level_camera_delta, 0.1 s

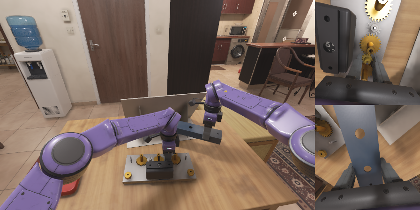R 229 446 515, 0 100 0, 37 0 93, 62. L 43 527 439, 0 100 0, -5 0 100, 29. Base. Camera 568, 0 50 86, 100 0 0

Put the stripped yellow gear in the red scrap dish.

R500499500500500501490 L501500500500500500471 B500500500
